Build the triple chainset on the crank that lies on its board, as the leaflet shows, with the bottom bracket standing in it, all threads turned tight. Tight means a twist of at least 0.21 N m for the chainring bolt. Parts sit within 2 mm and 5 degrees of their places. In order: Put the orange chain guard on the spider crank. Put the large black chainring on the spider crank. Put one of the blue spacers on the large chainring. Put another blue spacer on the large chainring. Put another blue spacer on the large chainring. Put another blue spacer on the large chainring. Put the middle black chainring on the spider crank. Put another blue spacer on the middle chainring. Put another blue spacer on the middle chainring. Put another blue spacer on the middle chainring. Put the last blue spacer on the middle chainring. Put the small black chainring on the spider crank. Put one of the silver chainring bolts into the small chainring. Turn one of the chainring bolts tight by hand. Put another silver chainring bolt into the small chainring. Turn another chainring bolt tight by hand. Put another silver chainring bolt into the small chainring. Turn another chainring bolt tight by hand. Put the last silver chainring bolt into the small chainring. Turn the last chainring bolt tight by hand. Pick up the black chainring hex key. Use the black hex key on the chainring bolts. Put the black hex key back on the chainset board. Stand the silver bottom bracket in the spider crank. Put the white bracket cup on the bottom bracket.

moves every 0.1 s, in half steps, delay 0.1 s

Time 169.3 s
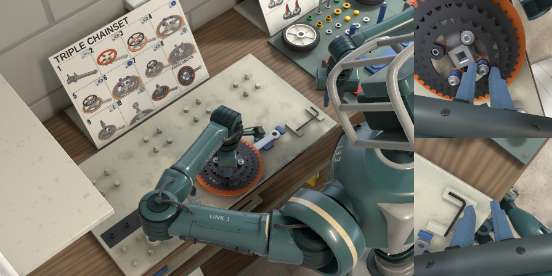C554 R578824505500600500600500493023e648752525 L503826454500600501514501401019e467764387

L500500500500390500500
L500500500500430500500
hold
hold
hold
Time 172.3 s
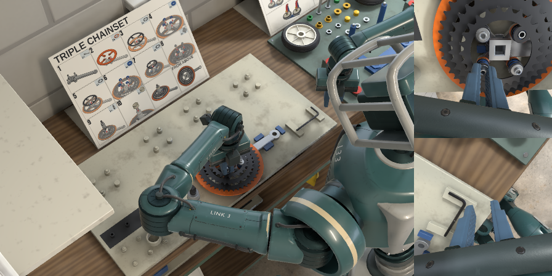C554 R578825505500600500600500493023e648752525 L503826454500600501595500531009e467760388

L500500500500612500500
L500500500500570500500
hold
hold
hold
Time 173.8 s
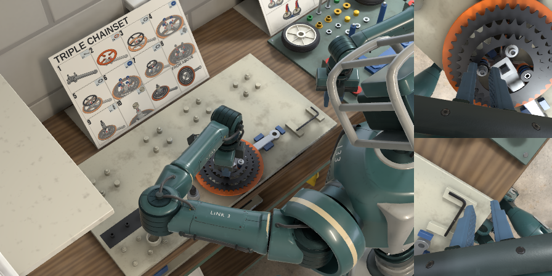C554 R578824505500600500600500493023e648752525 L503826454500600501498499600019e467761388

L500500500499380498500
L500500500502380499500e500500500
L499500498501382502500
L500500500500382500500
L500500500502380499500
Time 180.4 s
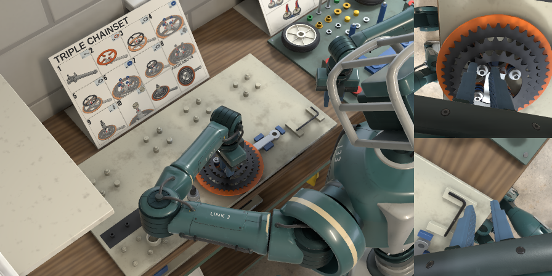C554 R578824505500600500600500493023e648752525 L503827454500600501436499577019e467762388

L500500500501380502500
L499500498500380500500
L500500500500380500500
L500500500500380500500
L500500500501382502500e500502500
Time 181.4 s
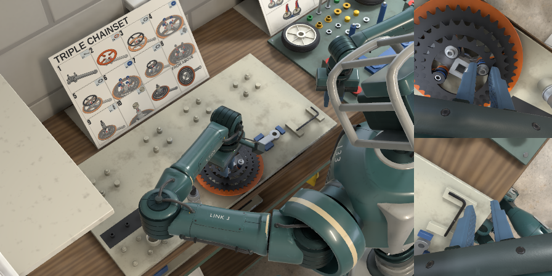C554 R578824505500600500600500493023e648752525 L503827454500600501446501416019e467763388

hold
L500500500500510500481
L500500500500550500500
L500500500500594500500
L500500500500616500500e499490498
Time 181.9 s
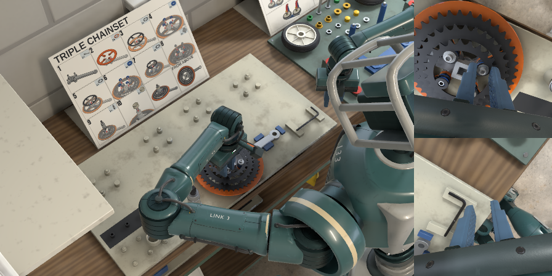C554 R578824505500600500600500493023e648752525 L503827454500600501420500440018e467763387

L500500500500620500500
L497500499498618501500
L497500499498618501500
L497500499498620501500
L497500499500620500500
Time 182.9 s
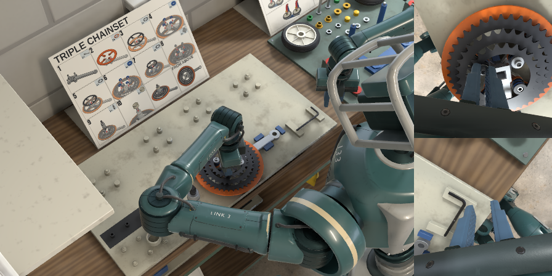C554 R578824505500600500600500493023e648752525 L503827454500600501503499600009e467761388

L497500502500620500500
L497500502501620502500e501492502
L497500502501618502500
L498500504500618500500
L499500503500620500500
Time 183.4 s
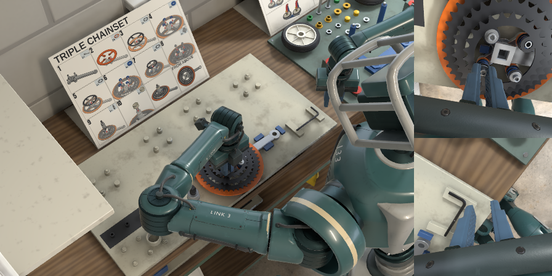C554 R578824505500600500600500493023e648752525 L503827454500600501586499551009e467760388

L500500500500620500500
L500500500498612501500
L499500498498572501500
Le500492500
hold
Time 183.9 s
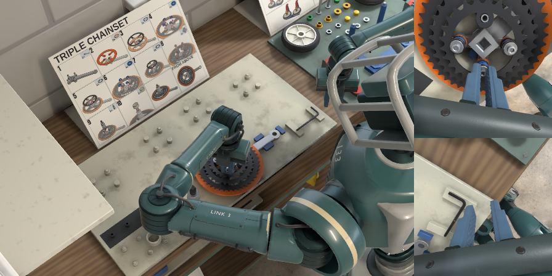C554 R578824505500600500600500493023e648752525 L503827454500600501595500468009e468760388

hold
L499500498501500502513
hold
L500500500500500500500
hold
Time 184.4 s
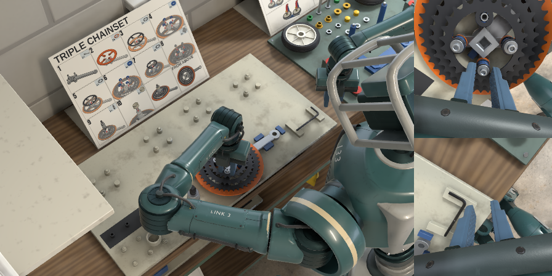C554 R578824505500600500600500493023e648752525 L503827454500600501594501467022e467759388

L500498500
L500488500
L497476499500496500500
L484468494500476500500
L468466486500450500500
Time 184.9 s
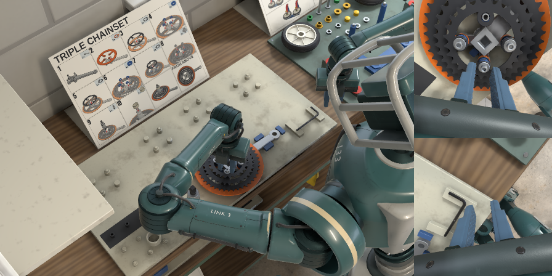C554 R578824505500600500600500493023e648752525 L502823454500600501595500470022e467758388

L449482479500422500500
L435504472500402500500
L428514470500394500500e495500450
L428514470500392500500
L429512471500392500500
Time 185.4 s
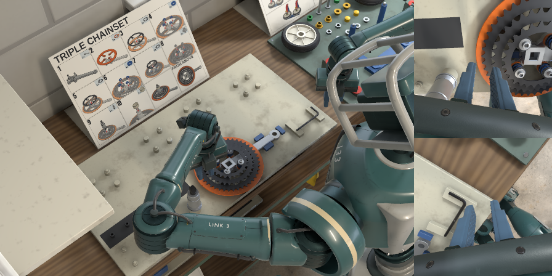C554 R578825505500600500600500493023e648753525 L484822447500600501581500558022e466757374

L427514472500392500500
L427514472500392500500
L429514471500392500500
L429514471499392503500e502502467
L431512470499396503500e502500474
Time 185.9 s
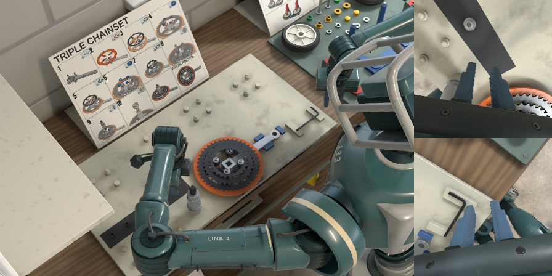C554 R578824505500600500600500493023e648752525 L465826439500600500492500600022e466759364

L439510474501410502500e502500482
L452508480500428500500
L473504489500458500500
hold
hold
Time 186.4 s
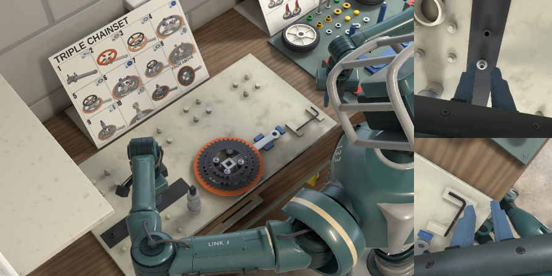C554 R578824505500600500600500493023e648752525 L454828435500600500442500581022e466760361

hold
R499500503 L499500503 B499500500
R496500508 L496500508 B496501500
R491500511 L490500514 B493501501
R487498514 L489500515 B490501501
R488500518 L488500518 B489501501
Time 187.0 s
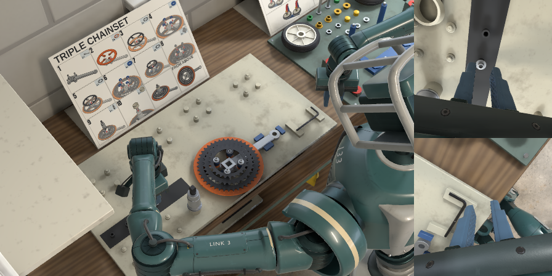C554 R578825505500600500600500493023e648752524 L454828435500600500442500582022e467760362

R491500516 L490500517 B490502500
R492500510 L492500513 B492501500
R495500506 L495500506
hold
hold
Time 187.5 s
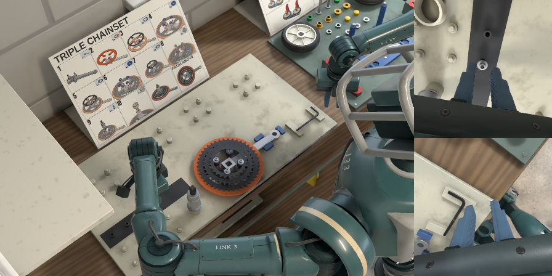C554 R579824505500600500600500493023e649752521 L454828435500600500442500582022e469760362

hold
L500500500
hold
hold
hold
Re503512501
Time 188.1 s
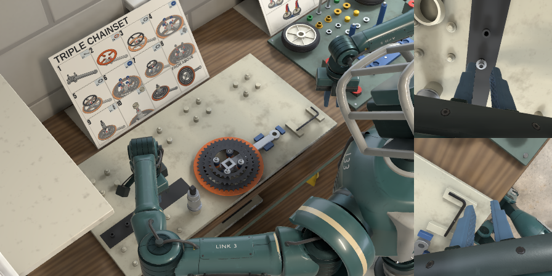C554 R578824506500600500600500493023e649752521 L454828435500600500442500582022e469760362

Re506528501
Re506536501
Re506538501
Re504536499 Le499498498
R499502498e503538498
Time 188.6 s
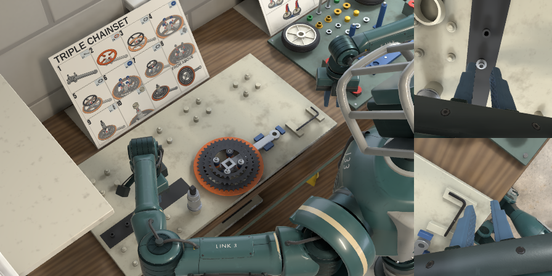C554 R578824506500600500600500493023e651761521 L454828435500600500442500582022e469760362

Re502534499
Re503534498
Re502540496
Re499536496
Re499534496
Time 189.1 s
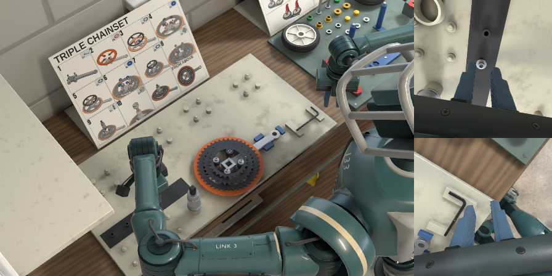C554 R578824505500600500600500493023e651769521 L454828435500600501442499582022e469760362

R500500500498500501500e500538493
R500500500e502542492
Re496542491
Re494540492
hold
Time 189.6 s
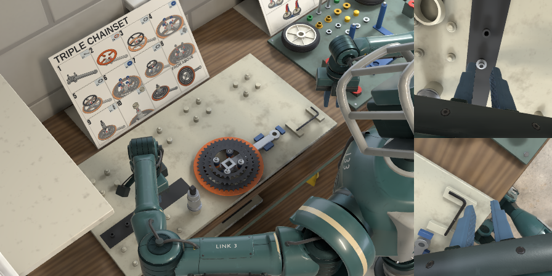C554 R578824506500600500600500493023e651781518 L454828435500600500442500582022e469760362

hold
hold
hold
L502510499
L503520498
L502524496
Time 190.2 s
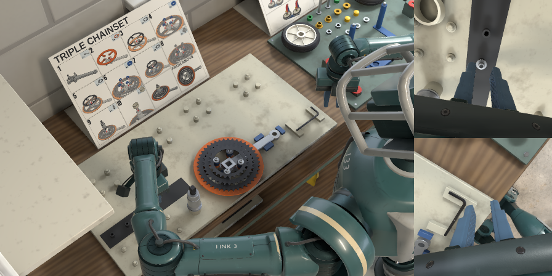C554 R578824506500600500600500493023e651782518 L454828435500600501442499582022e469760362

L501520497500498500500
L500512500
hold
hold
hold
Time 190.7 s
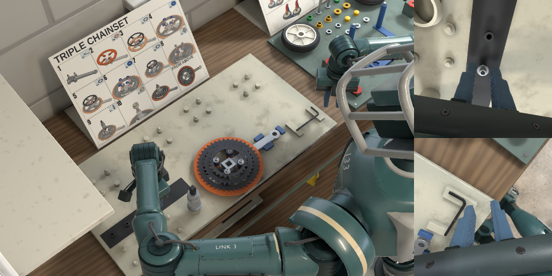C554 R578824506500600500600500493023e651782518 L455833435500600500442500581022e469762362

R500500500500500500490 L500500500500500500478
hold
hold
hold
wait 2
R492504496505510504500 L500488500
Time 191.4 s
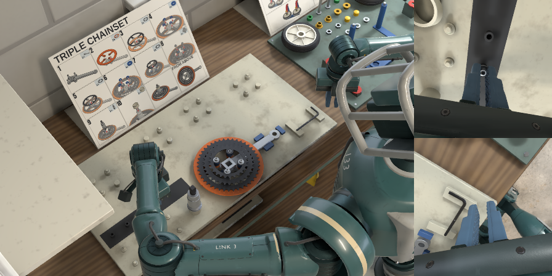C554 R578824506500600500600500493013e651782518 L455833435500600500442500581009e469762362

R479510488512530511500 L500466500
R467514481515546519500 L509456506500484500500
R462516477517554525500 L524466517500452500500
R460516477517558527500 L540480530498422501500
R460518477515558529500 L551486538498402501500
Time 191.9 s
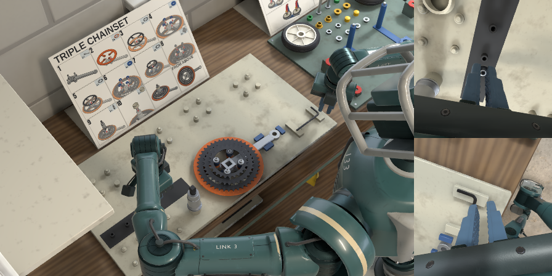C554 R572827502489599512592514464013e648786518 L457825436500600501429499571009e469759362

R460516477513554530500 L555488540500394500500e501488536
R464514479509550530500e470550482 L555490540500390500500e502486538
R474510484505536525500 L556492542501390502500
R488504494504516512500 L557492541501390502500
L557488541501388502500
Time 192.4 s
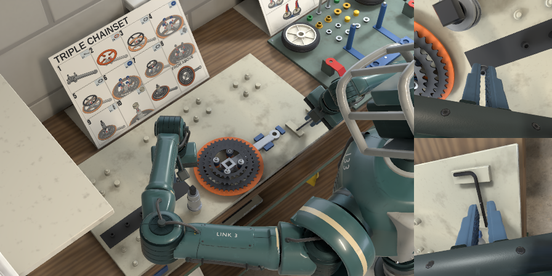C554 R562831496474592530560540430013e640798514 L472822447500600500402500481009e470757372

L556490542500388500500
L556490542500388500500e510490549
L557490541500388500500e513482550
L557490541501390502500e514484549
L556492542501388502500
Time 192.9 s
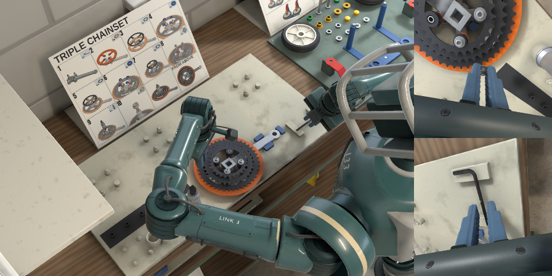C554 R562831496474591531558541430013e640798514 L489819459500600500477500403009e473754387

L556492542500388500500
L557494541500388500500
L549506536500402500500
L535524527500426500500
L522528514500454500500
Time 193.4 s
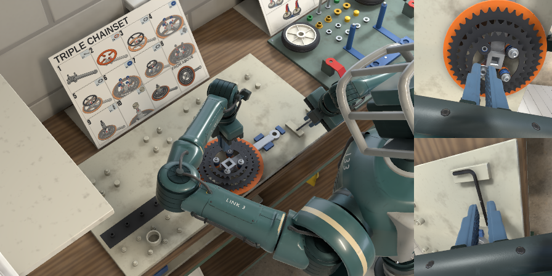C554 R562831496474591531559541430013e640798514 L503819469501600500567499426009e478754400

L509514506
L501502502500496500500
L500500500
hold
L500502500
L500506500501500502500
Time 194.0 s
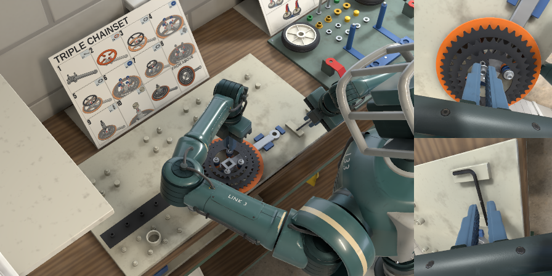C554 R562831496474591531559541430013e640798514 L505822471501600500577499436009e478755401

L500510500
L500512500
L500510500
L500510500
L500510500
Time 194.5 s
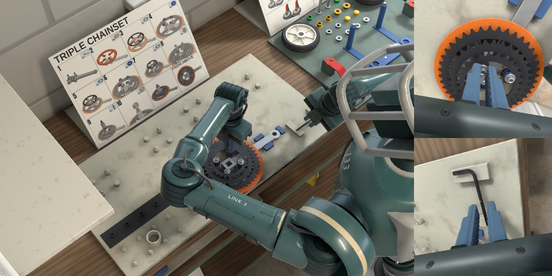C554 R562831496474591531559541430013e640798514 L505825471500600500577500436009e478756402

L500510500
L500512500
L500498500
hold
hold
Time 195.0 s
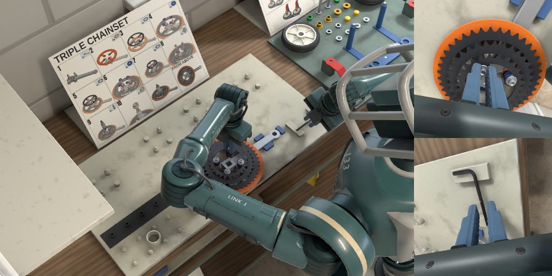C554 R562831496474591531559541430013e640798514 L505826471500600500577500436009e478756402

hold
hold
hold
hold
L499502498502498499500
L499504498
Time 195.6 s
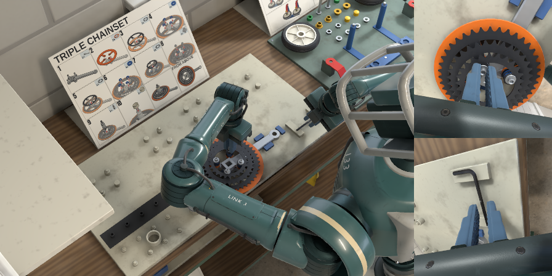C554 R562831496474591531559541430013e640798514 L505825471500600501577500436009e478756401

L499506498
L500506500
hold
L500504500
hold
L498504501
L500506500
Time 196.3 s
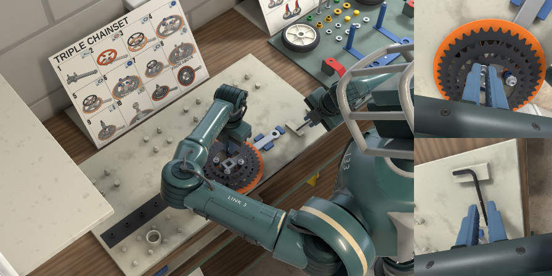C554 R562831496474591531559541430013e640798514 L505826471500600501577500437009e478757401

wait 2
L500504500500550500500
L500504500500600500500
L499504498498618501500
L499504498498620501500
L499504498500620500500
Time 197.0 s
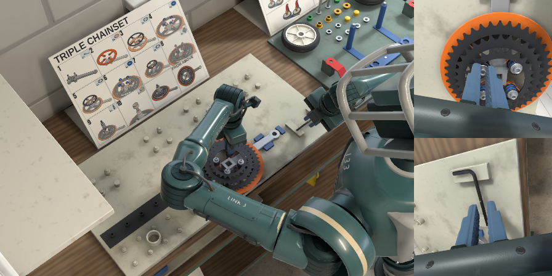C554 R562831496474591531559541430013e640798514 L505826471500600501530501405009e478757401

L499504498500620500500
L499504498498620501500
L497504499498620501500e501496502
L497504499498622501500
L497504499498622501500
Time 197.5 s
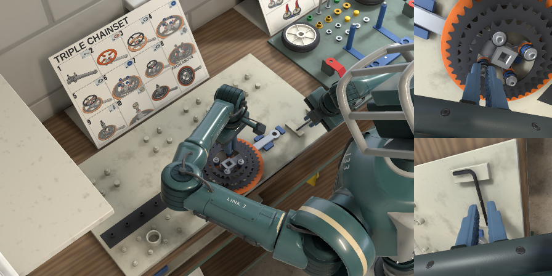C554 R562831496474591531559541430013e640798514 L505826471500600501421501439009e478758401

L498504501498620501500
L498502501500620500500
L498502501500620500500
L498502501498620501500
L498502501498620501500
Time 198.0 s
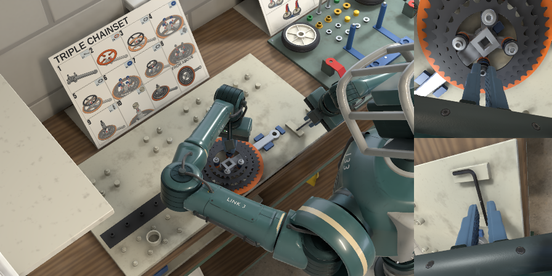C554 R562831496474591531559541430013e640798514 L505826471500600501411499545009e478759401

L498502501500620500500
L498502501500618500500
L500502500498618501500
L500502500498620501500e501496502
L500502500497620499500
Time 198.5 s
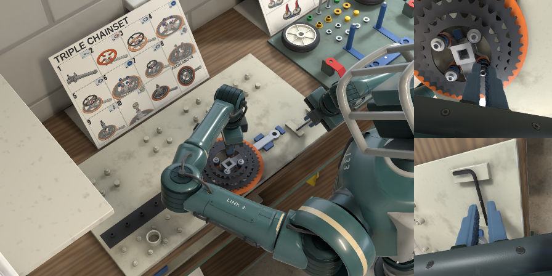C554 R562831496474591531559541430013e640798514 L505826471500600501490499600009e478760401

L500502500497620499500
L500502500500618500500
L500502500500618500500
L500500500498620501500
L500500500498620501500
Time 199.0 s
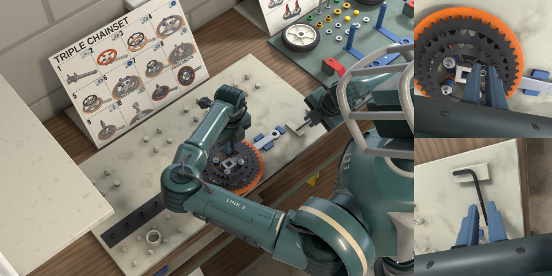C554 R562831496474591531559541430013e640798514 L505826471500600501585499552009e478760401

L500500500498610501500
L500500500498568501500
L500500500498526501500
hold
L500500500500500500500
